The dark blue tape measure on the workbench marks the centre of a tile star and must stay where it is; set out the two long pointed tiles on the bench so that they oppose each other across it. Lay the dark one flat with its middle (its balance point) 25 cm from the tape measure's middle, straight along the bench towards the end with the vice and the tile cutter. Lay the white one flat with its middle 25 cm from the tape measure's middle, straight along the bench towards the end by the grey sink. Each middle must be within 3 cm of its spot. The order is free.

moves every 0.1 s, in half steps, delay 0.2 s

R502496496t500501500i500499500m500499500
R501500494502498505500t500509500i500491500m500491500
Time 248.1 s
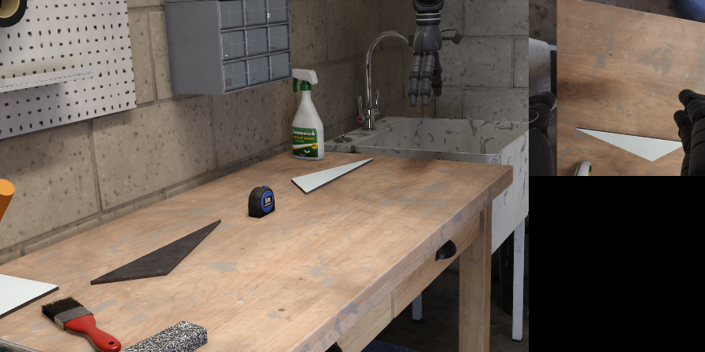C514 R603566724500600499454499411152t500408677i515590678m485590678e697449673

R498504490506496514500t500512500i500488500m500488500
R499508486509494521500t500511499i500489499m500489499
R498508483507494524500t500508499i500490499m500490499
R495510484507494524500t500507500i500496500m500496500
R494512486509492525500t500506500i500495500m500495500
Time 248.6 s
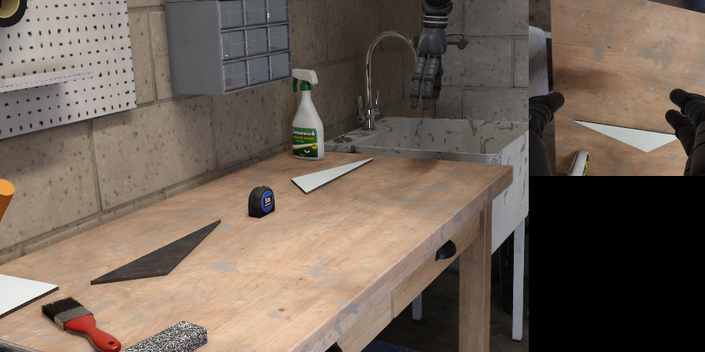C514 R602568722487599504457498410131t500422676i515576678m485576678e712459674

R492512485509492525500t500500501i500496501m500496501
R492510485507492522500t500497500i500497500m500497500
R493508487507494517500t500502500i500498500m500498500e550572504
R492506489507494517500e544556498
R494506490505494516500t500509501i500494501m500494501
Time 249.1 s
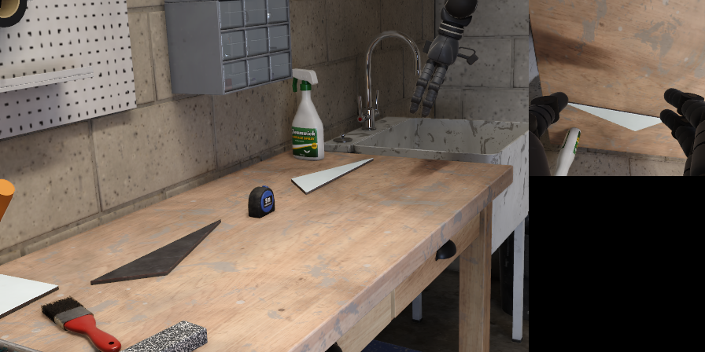C514 R600571719466594509464496407123t500425677i515570678m485570678e731479676

R494506490506494514500t500502500i500500499m500500499
R491508491506494514500t500504500i500496500m500496500
R490508490506494514500t500498499i500502499m500502499
R483510489507492517500i500502500m500502500
R477516488508488523500
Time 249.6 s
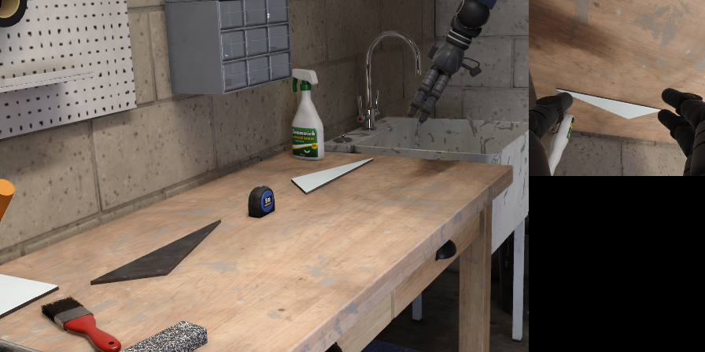C514 R597574717453587511470496405113t500432677i515567678m485567678e741489674

R465522488509482525500
R451528490511478526500
R439530495510474519500
R436524505507474508500
R439520508504476500500
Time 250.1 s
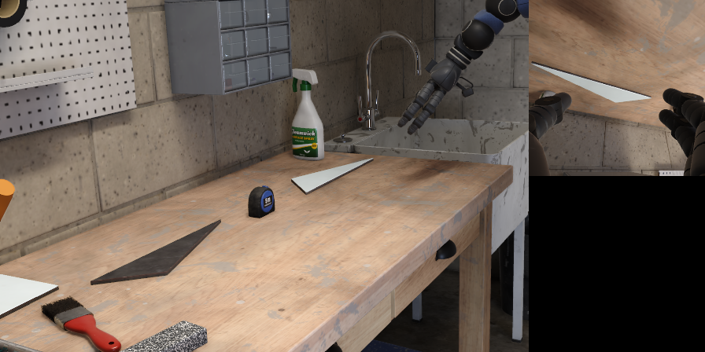C514 R585581715435575508488500401117t500429677i515569678m485569678e743495674

R451516508505480496500
R462510507504484493500
R467506507505486491500e427630527
R465506506505484487500e411624523
R464506508506484485500e398610521
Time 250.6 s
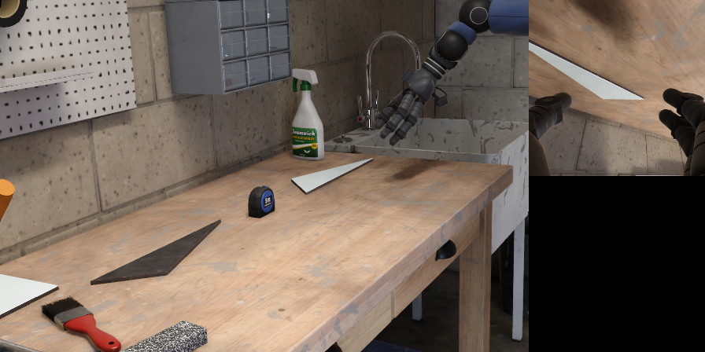C514 R572586718437577498507504400117t500429677i515569678m485569678e729529683

R464508508506484485500
R469506506505484487500
R475500505505486487500
R479500505505488487500e430508513
R479502505504488488500e443486513
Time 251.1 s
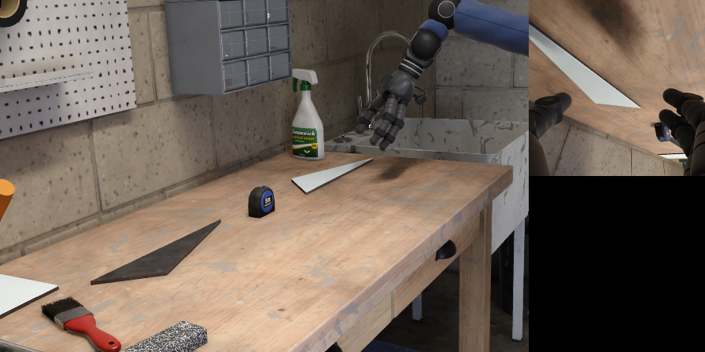C514 R563588720446584492523506403117t500429677i515569678m485569678e704547687

R481500506503490490500e458472512
R482500504505490491500e462464512
R482502504505490491500e462460512
R482502504505490491500e463460510
R484500505505488491500e461460509
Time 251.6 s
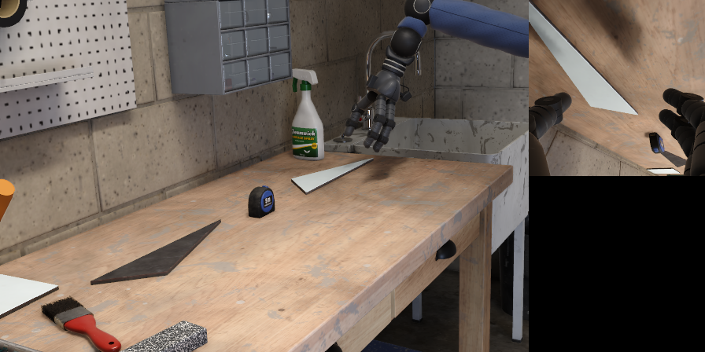C514 R557590722455589490534507406117t500429677i515569678m485569678e692539691

R484502505505488491500e460460508
R483502507506488489500e453458507
R481502506506486489500e446454508
R478502507506484489500e443452506
R476502507507484488500e436452502
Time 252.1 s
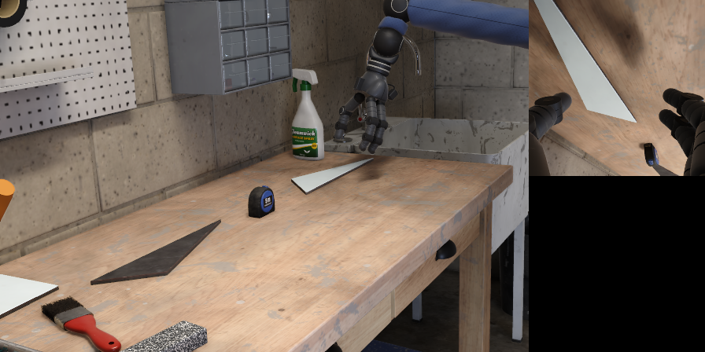C514 R552592724465593488547506412117t500429677i515569678m485569678e681527693

R474504507507482486500e428448500
R471506507508480484500e419442495
R468506510511476483500e404438490
R467506512512472481500e393440484
R467508512513472480500e385446478
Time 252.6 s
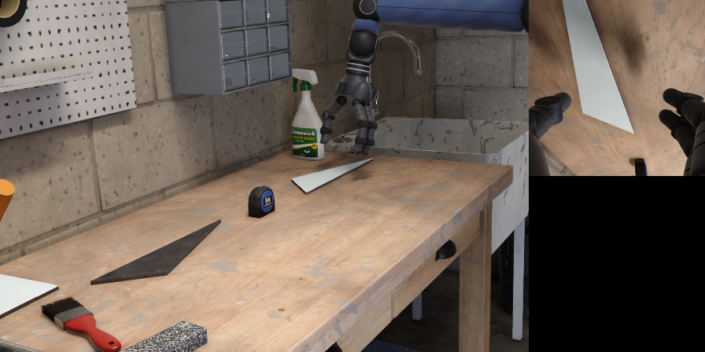C514 R545594728480597489563505423117t500429677i515569678m485569678e661511692

R468508510512474481500e391458474
R473506508511478483500e403474474
R478506507509480487500e417476474
R479506505510482490500e427478475
R485502503509486491500e437484478
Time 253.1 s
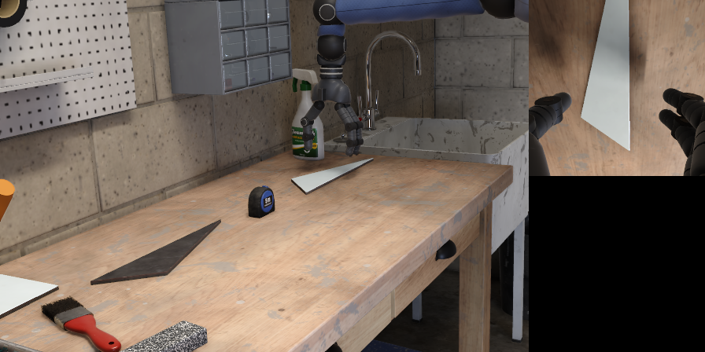C514 R537597732497600495580499440117t500429677i515569678m485569678e637499686

R494498499
hold
hold
hold
hold
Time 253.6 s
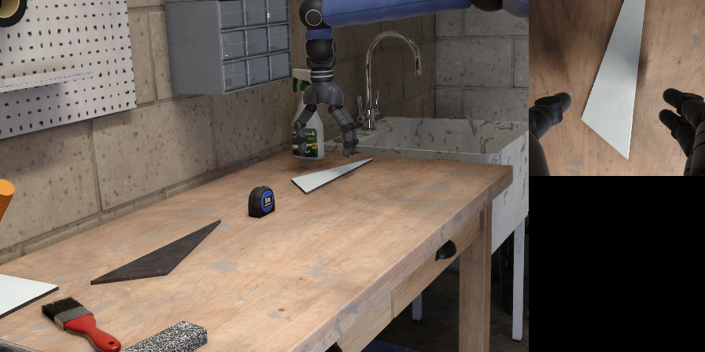C514 R535598733501600499584499445117t500429677i515569678m485569678e631496683

R500496496
R501494494
hold
hold
hold
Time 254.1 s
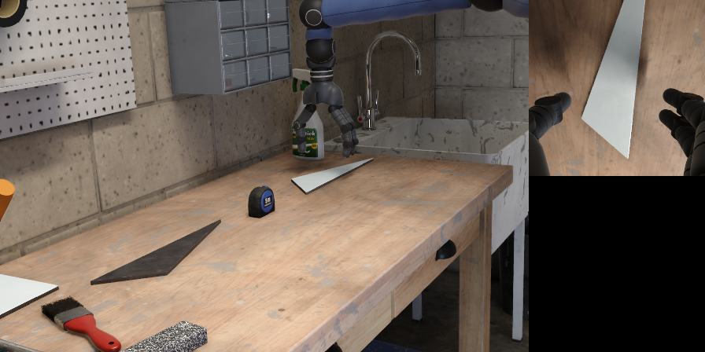C514 R535598732501600499583499445117t500429677i515569678m485569678e631496683

R496518498t500507500i500494500m500494500e476510494
R492540498t500513500i500488500m500488500e464508490
R492554498t500512500i500488500m500488500e467506489
R496556498502498501500i500488500m500488500e476514494
R504548497t500504500i500488500m500488500
R504534497t500503500i500490500m500490500
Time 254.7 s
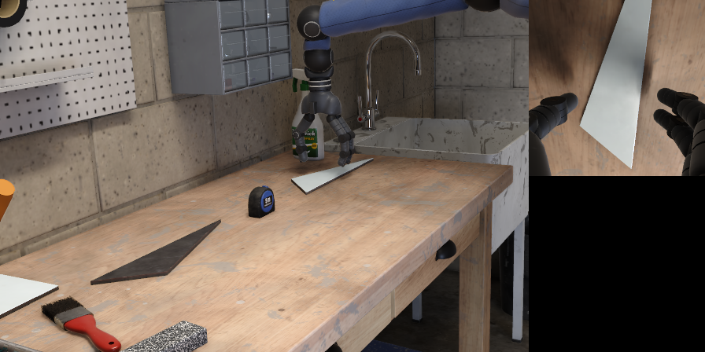C514 R534608733502600499584498445095t500441677i515558678m485558678e627497682

R504516497t500506500i500495500m500495500
R500500496500500500500t500508500i500499500m500499500
R499500497t500498500i500499500m500499500
Rt500499500i500497500m500497500
Rt500499500i500496500m500496500
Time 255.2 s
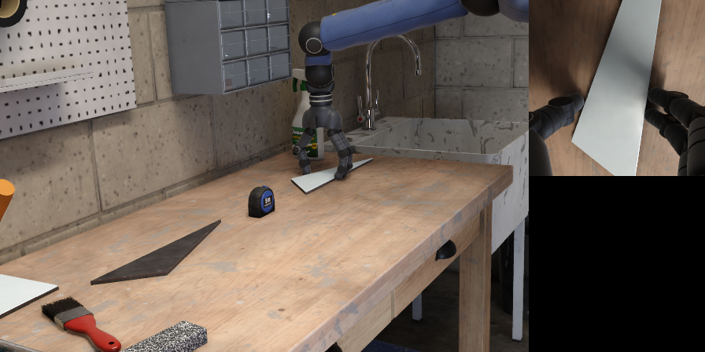C514 R534614733501600499584498446079t500447677i515549678m485549678e627499682

Rt500504500i500493500m500493500
hold
Rm500494500
Rt500504500i500494500m500494500
R501500494
R496500482t500505500
R489500465
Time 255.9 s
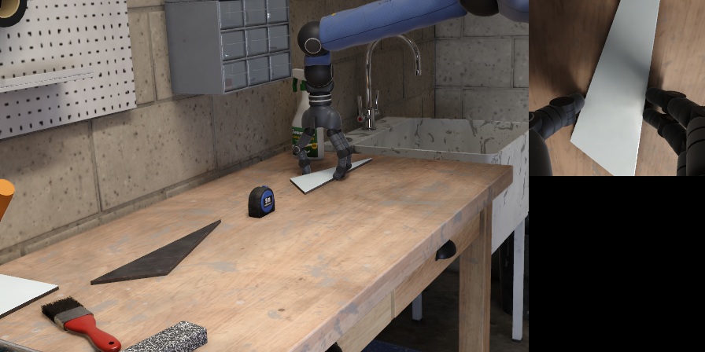C514 R534614733502600499584498446077t500447677i515546678m485546678e627499682

R483500446
R479500432
R477500424
R476500422
R476500426
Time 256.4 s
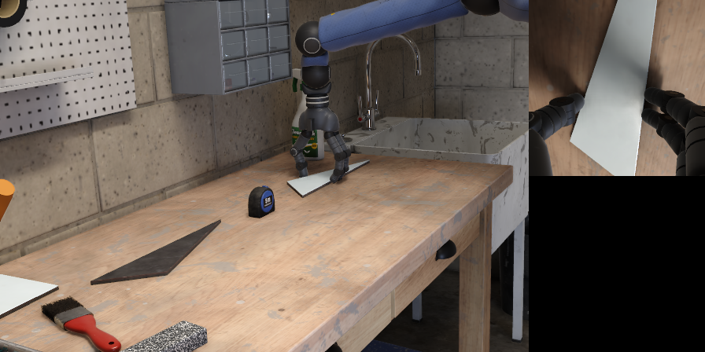C514 R530614722502600499584498446076t500446677i515544678m485545678e628498682

R479502432e487502495
R482502445
R487500457
R493500474
hold
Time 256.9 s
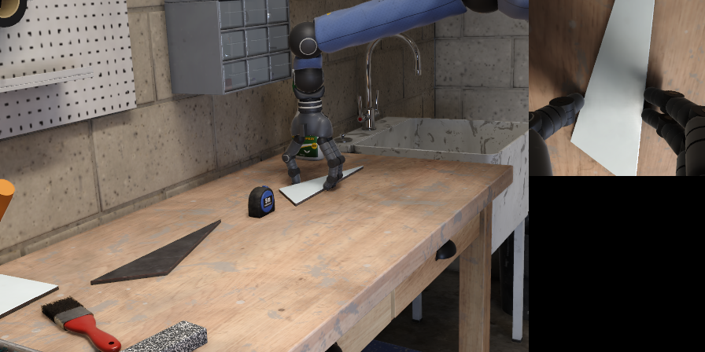C514 R525614706502600500584498446076t500446677i515544678m485545678e626497682

hold
hold
R497478489t500503500i500499500m500498500
R490452481499502502500t500499500i500499500m500499500
R473430465500512504500t500497500i500503500m500503500e488466489
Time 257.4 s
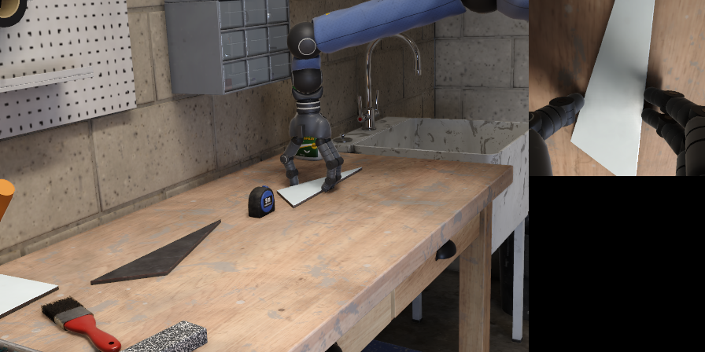C514 R524613704502600499584498446074t500447677i515543678m485544678e626496681

R457422448500524509500t500488500i500515500m500515500e485454485
R445428432499532511500t500481500i500523500m500523500e481466485
R441442428497534510500t500476500i500528500m500527500e477490488
R434454424496534512500t500473499i500528499m500528499e473498488
R434464424496534512500t500481500i500526499m500526499
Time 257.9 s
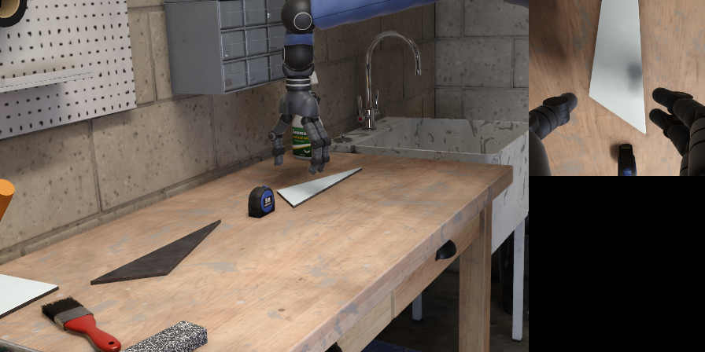C514 R512595690494600499570503428113t500429677i515564679m485564679e624487679

R431468421496534512500t500489500
R430472418498534512500
R430478415498534512500t500497499
R431484416496534512500t500499500e452512479
R429486417496534512500t500499500e450510476
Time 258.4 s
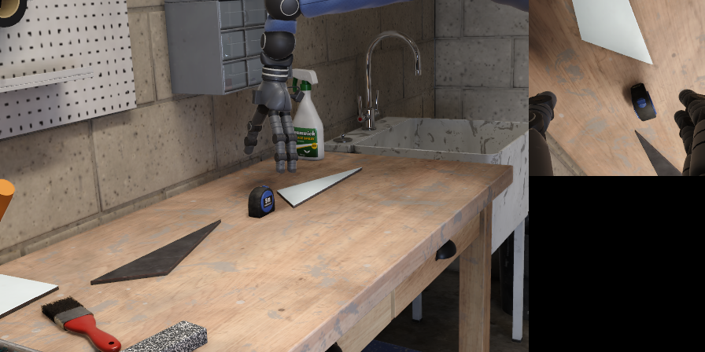C514 R493588669483599500542507410152t500409677i515590678m485591678e615487675

R427488416498534512500e449510473
R428494414498534512500e445516471
R431498416498534512500e443516467
R430500415498534512500
R428502414498534512500
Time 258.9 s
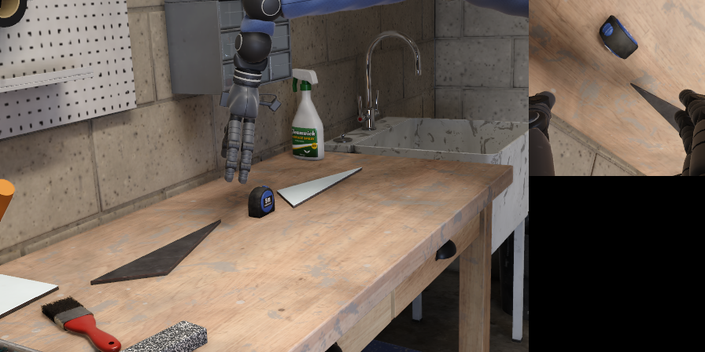C514 R473586647474596505510508401152t500408677i515590678m485591678e600489666

R430504415498534512500
R430508415498534512500
R429510417498534512500e429520442
R430514415498534512500e426520434
R430516418498534512500e428524430
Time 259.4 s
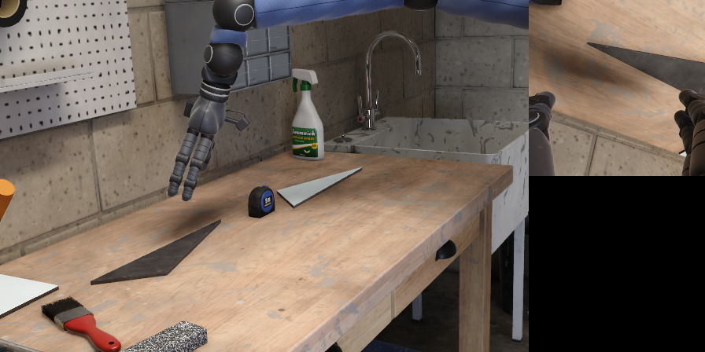C514 R453589624467594513476505403152t500408677i515590678m485591678e581494652

R430520418498534512500
R432522419500532513500
R439524427501530512500
R450520440499526511500
R464516454498518508500
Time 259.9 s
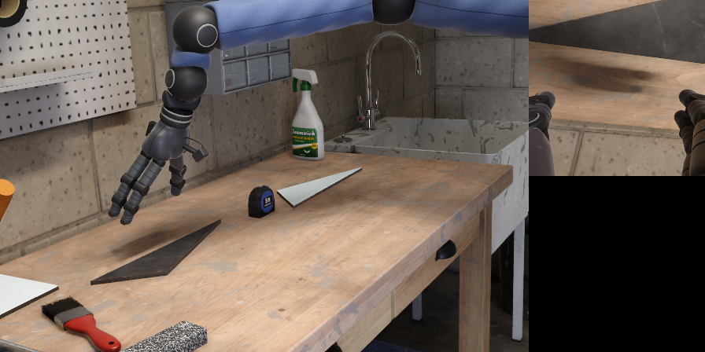C514 R434595603463590522447499415152t500408677i515590678m485591678e562500631

R482508475500510504500
hold
hold
hold
R504520502
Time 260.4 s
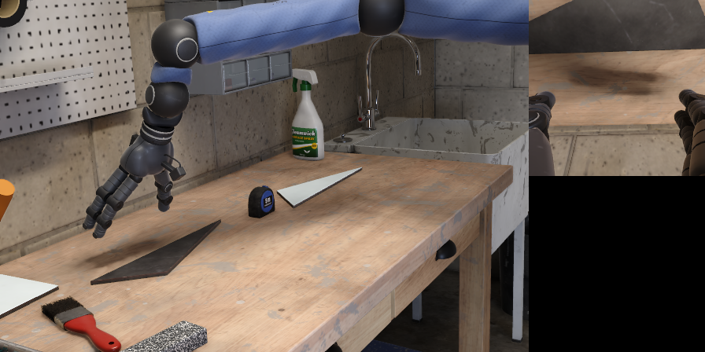C514 R429597598462589525439497421152t500408677i515590678m485591678e557503624

R504544505e497526501
R504554505
R503546499
R505540498
R506530497
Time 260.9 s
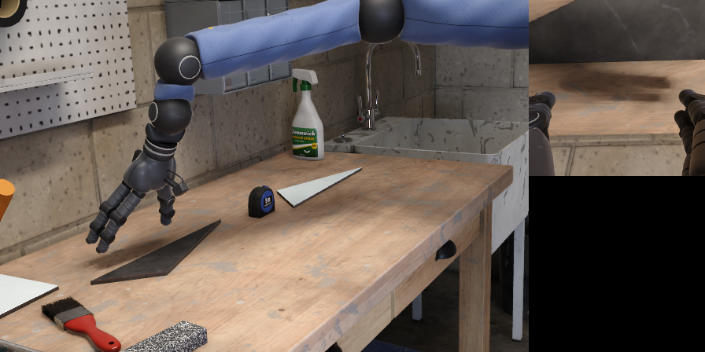C514 R429608599462589525439497421152t500408677i515590678m485591678e557509625

R509518491
R516512486
R522506484
R525500484
R529498484
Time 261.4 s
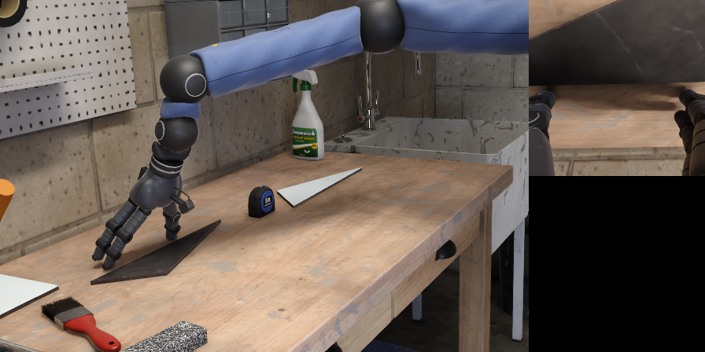C514 R432614597462589525439497421152t500408677i515590678m485591678e558512627

R534498482
R540498480e510498515
R539498482e512498515
R526498489e505500507
hold
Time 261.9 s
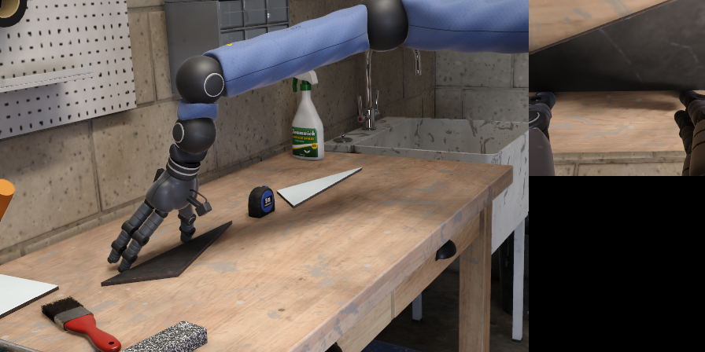C514 R441614593462589525439497421152t500408677i515591678m485591678e561511631

Ri500500501
hold
hold
R493472501
R489446503t500500499
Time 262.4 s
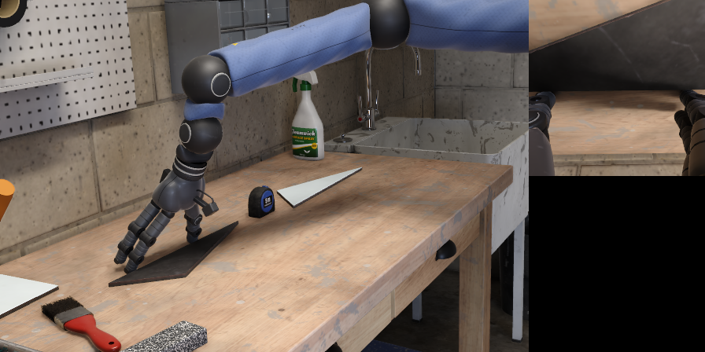C514 R443614592462589525439497421152t500408677i515591678m485591678e561510632

R501418494e502456496
R521410477t500499500e507424495
R546422456t500500501e508406489
R569454439e511414488
R578486435t500501500e508428484
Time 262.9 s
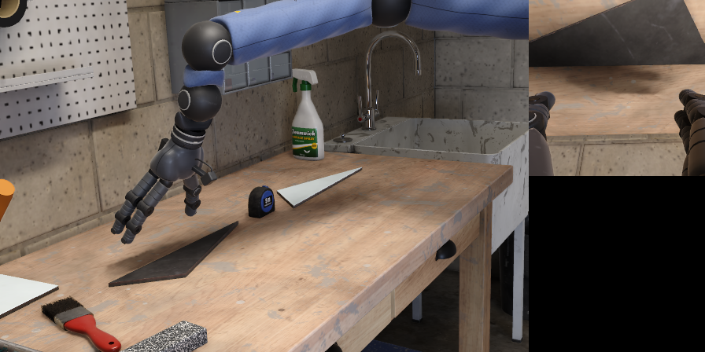C514 R446595589462589525439496421152t500407676i515591679m485591678e563494631

R578508435e503456486
R565522446e499488493
R544522464
R522514480
hold
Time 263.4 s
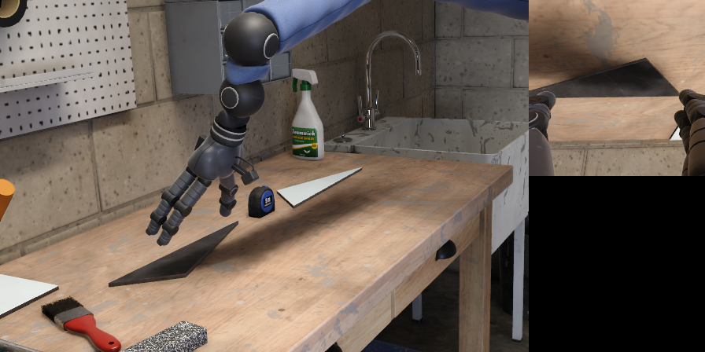C514 R464597575462589525439497421152t500408677i515591679m485591678e564483628

R502498496
hold
R502502496
R501522498
R500542500
R500550500
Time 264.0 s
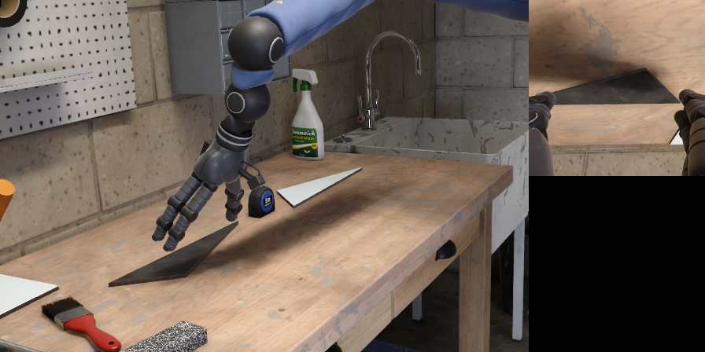C514 R465598574462589525439497421152t500408676i515591679m485591678e564485628

R501548498
R501540498
R499530502e496522503
R501522507e500514504
R501514512
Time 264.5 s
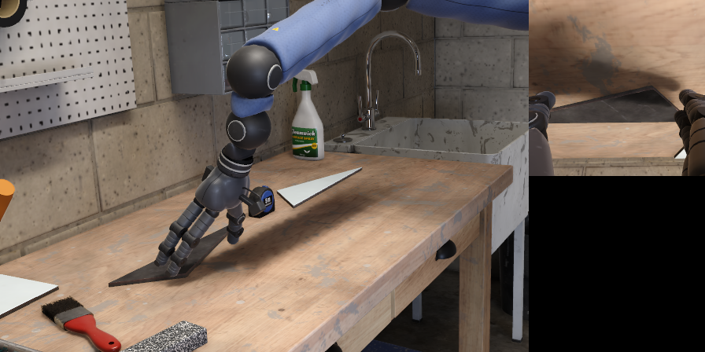C514 R465611574463589525439497421152t500408676i515591679m485591678e562493629

R498506517
R497500523
R498500529
R503500533i500498499
R506498544i500497500
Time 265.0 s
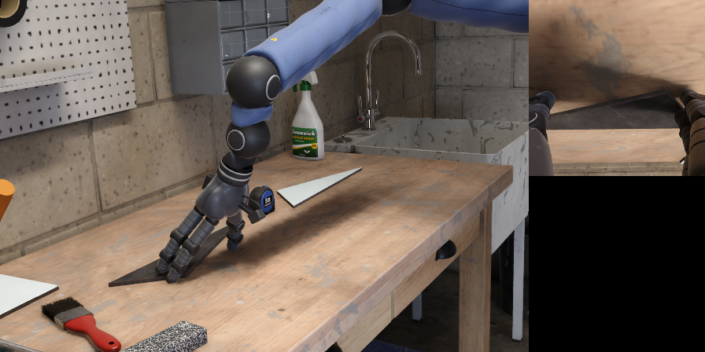C514 R464614579463589525439497421152t500408676i515592678m485591678e564494632

R507498556
R508498558i500496502e530502538
R507498547t500500501e526500532
R504496518i500495502
R506496489i500495502
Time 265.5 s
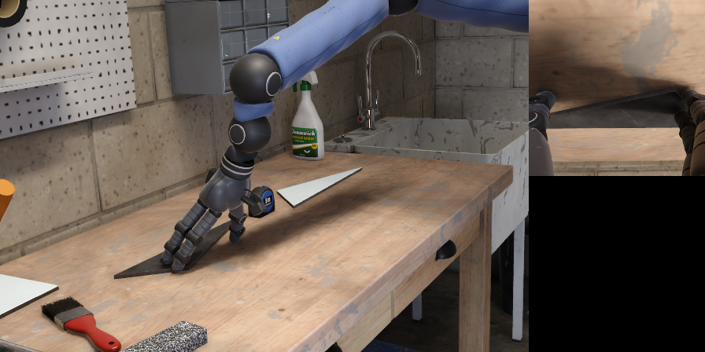C514 R465614592463589525439497421152t500408676i515593677m485591678e570493640

R504496484t500501500i500495502
R502496492i500498501
Ri500499501
Ri500501500
hold
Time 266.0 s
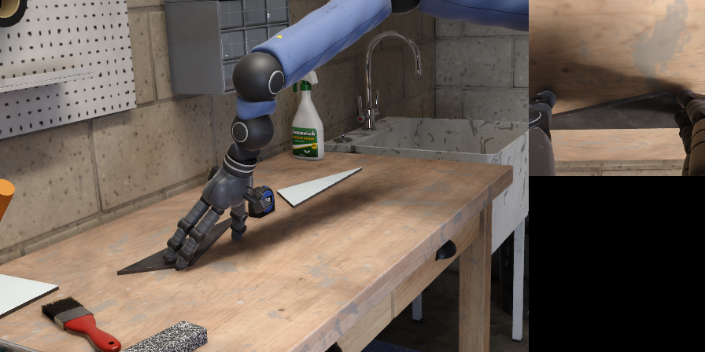C514 R466614592462589525439497421152t500408677i515588679m485591678e570493640

hold
Ri500501500
R498498495i500502499
hold
hold
hold
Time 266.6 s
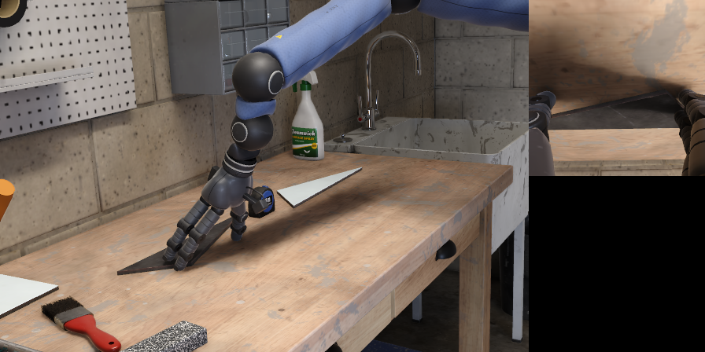C514 R466614592463589525439497421152t500408677i515590678m485591678e569493640

R503476486
R506454472
R512432461e499462486
R516418457e500450482
R519412456e504448484
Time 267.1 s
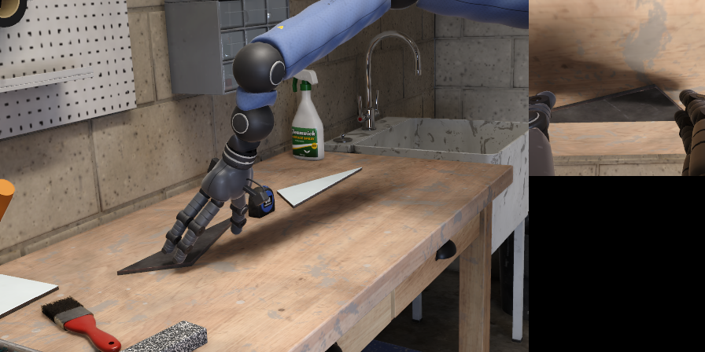C514 R467606588462589525439497421152t500408677i515591678m485591678e569488638

R524420459500500500500e506450485
R523436465e508444481
R520454475e506442476
R510476485e502466483
hold
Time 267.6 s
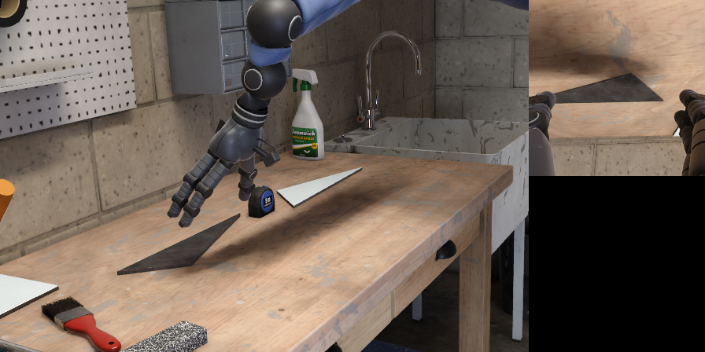C514 R473587578462589525439496421152t500408677i515591678m485591678e572472633

R501500498
hold
hold
hold
hold
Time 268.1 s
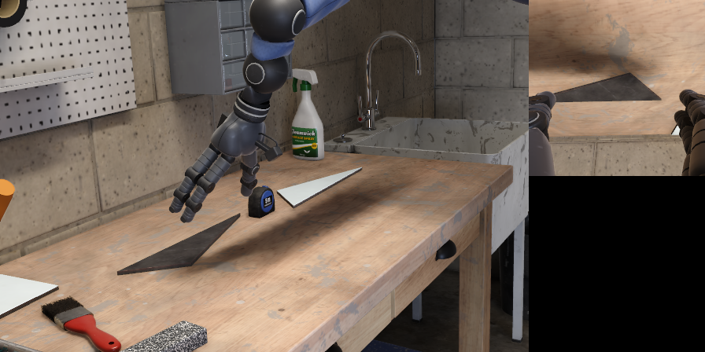C514 R473586578462589525439496421152t500408677i515591678m485591678e572470632

R504498497
R504498497
hold
hold
hold
